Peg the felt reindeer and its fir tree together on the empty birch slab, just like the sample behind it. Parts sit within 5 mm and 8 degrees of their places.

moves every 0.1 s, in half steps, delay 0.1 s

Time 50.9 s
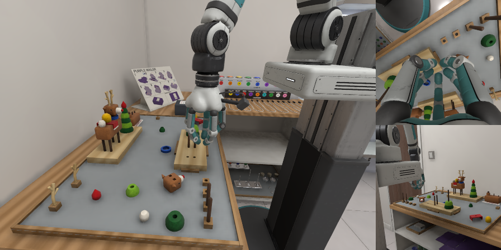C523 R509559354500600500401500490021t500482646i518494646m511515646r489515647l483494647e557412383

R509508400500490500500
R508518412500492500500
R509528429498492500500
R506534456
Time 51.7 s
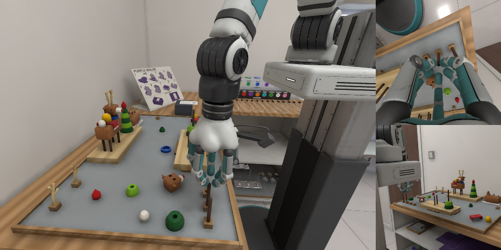C523 R511568329500600500402500481021t500482646i518494646m511515646r489515647l483494647e554421369

hold
R502506502
R502516502
R502528502
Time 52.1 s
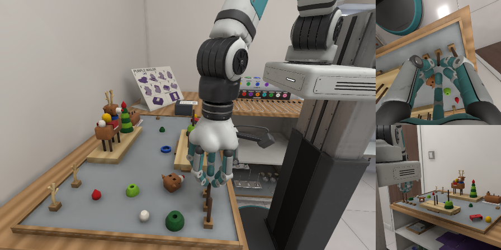C523 R511569329500600500402500481021t500482646i518494646m511515646r489515647l483494647e554422369

R502534502t500502500i499501500m499499500r501499500l502501500
R502538502t500501499m499499499r501498499l502501499
R504536504t500504498i494502497m496495497r504494497l507502497
R504522504t500502500i498501500m499498500r501498500l503501500
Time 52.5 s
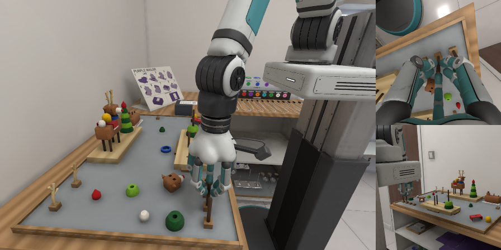C523 R511577329500600500402500481019t500483646i517495646m510514646r490514646l484495646e550428365

R502508502t500503501i497501501m499498501r502497501l503501501
Rm499499502l502501502
Rt500504501i496501501m498497501r502497501l504502501
Rt500505500i495501500m497496500r503496500l505502500
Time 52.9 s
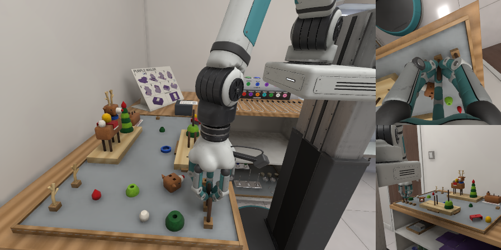C523 R512580330500600500402500481013t500486646i514496647m509512647r492511647l487496647e550429365

Rt500505500i494502500m497495500r503495500l507502500
Rt500506500i494502500m496495500r504494500l508502501
R502494502t500503499i496501498m498497498r502497498l507502499
R502480502t500506496i492503494m495493494r505493494l510503492
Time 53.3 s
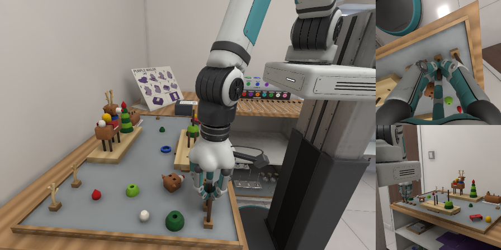C523 R511579329500600500402500481006t500490648i511497649m507510649r494509649l490497651e550428365

R502460502t500509493i487504490m492489490r508489490l515505487
R502436504i486504491
R501426512i487504492
R492434541m493490493
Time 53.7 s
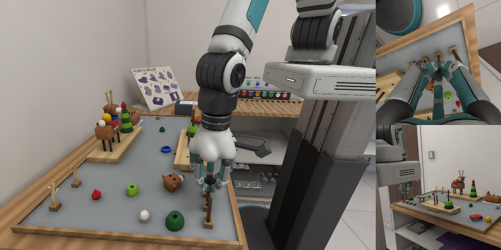C523 R511569330500600500402500481004t500491646i510497647m506509646r494508647l491497648e555421370

R483448573
R477464590
R477476596
R479486598
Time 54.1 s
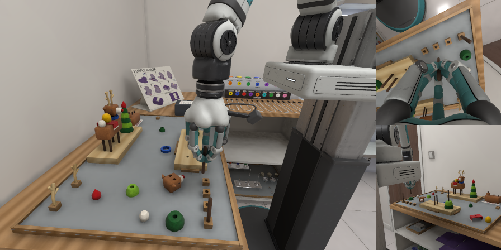C523 R508560343500600500402500481004t500491646i510497647m506509646r494508646l491497648e556415379

R479490598
R479494598500500498500
R477498596
R482510587
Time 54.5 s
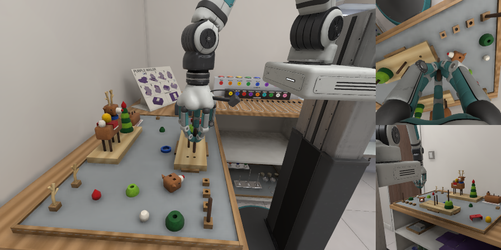C523 R503558363500600499402500481004t500491646i510497647m506509646r494508646l491497648e554411390

R485520571
R492530545
R496532522
R501520508
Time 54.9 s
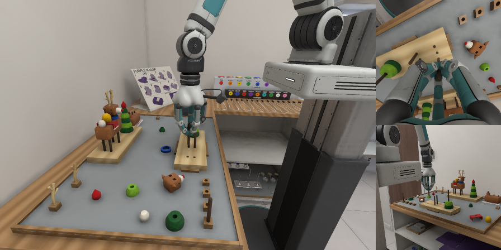C523 R499563379501600499402501481004t500491646i510497647m506509646r494508646l491497648e548414395

hold
hold
R502498502
R502504502
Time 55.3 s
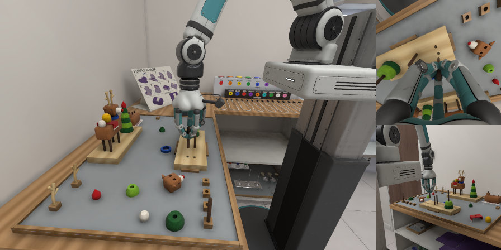C523 R499565379501600500402501481004t500491646i510497647m506509646r494508646l491497648e548414395

R502526502498500500500
R502544502i488505492r507490493l515504489
R500538502498500500500
R502520502
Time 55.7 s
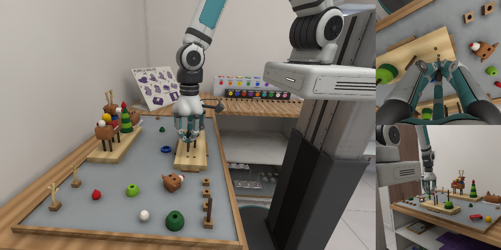C523 R499570379501600499402501481004t500491646i510497647m506509646r494508646l491497647e544418395

R504512502
R504512502
R502518502
R502520502
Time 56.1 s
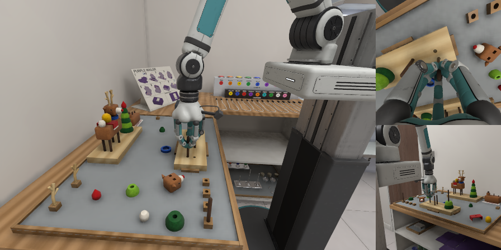C523 R499575379501600498402501481004t500491646i510497646m506509646r494508646l492497647e540421394

R502512500l515505491
hold
R502498502
hold
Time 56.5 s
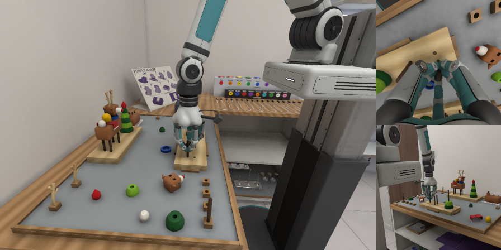C523 R499578379501600498402501481004t500491646i510497646m506509646r494508647l491497647e539423393

Rt500506497i491504495m495493495r506493495l511504493
Rt500502499i497501499m498498499r502498499l504501498
Rt500499500i501500500m500501500r499500500l499500500
Rr499500500
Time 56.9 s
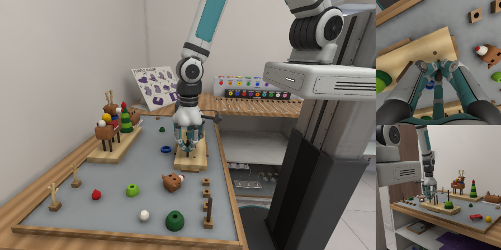C523 R498578379501600498402501481005t500490647i511497647m507509647r494508647l491497647e539423393

Rt500499499i501500499m500500499r500500499
Rm501500499r500501499l499500499
Rt500497500i503499500m502502500r498503500l497499500
Rt500493500i506498500m504505500r496506500l492497499
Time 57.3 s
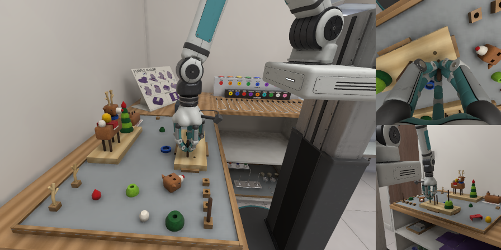C523 R498578379501600498402501481008t500489646i512496647m507510646r493509647l490497647e539423393

Rt500494500i504498500r497505500l493498499
Rt500497500m501502500r498503500l496499500
R502494502
R502476502
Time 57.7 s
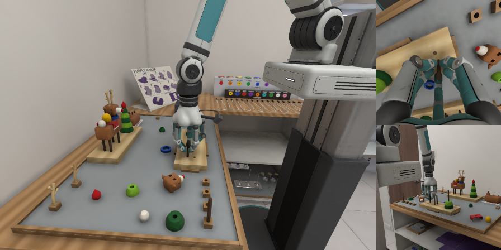C523 R498578379501600498402501481020t500482646i516494647m511515646r490514646l483495646e539423393

R504452500t500499500i501500500m501501500
R505432488m501501500
R509424471500504500500
R514438439500510500500
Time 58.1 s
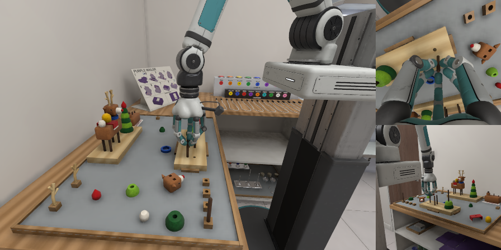C523 R499567377501600498402501482020t500482646i517494647m511515646r490515647l483495647e548414394

R519462409500514500500
R522480394502516500500
R525488390502518500500
R524494392500518500500
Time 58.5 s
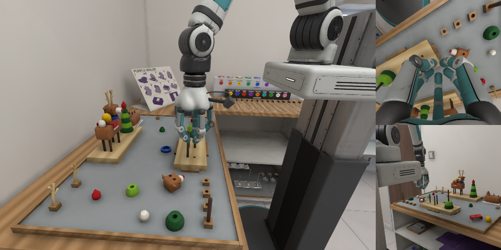C523 R502560361500600499400500491021t500482646i517494647m511515646r490515647l483495647e553413388

R524496392498516500500
R524500392498516500500
R524506394500516500500
R521516404500516500500
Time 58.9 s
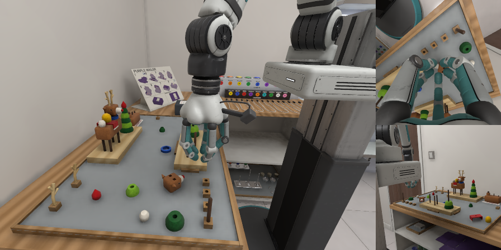C523 R507559337500600500400500504021t500482646i517494647m511515646r490515647l483495647e556416376

R518526417498512502500
R513536451498506500500
R506538480498502500500
R502524496
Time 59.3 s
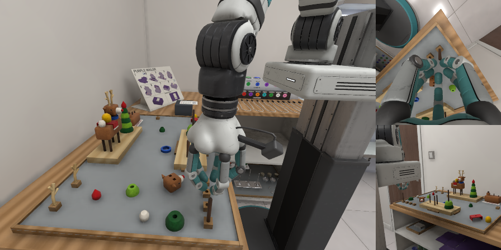C523 R511566319500600501401500512021t500482646i517494647m511515646r490515647l483495647e555424365

hold
hold
hold
R502506502
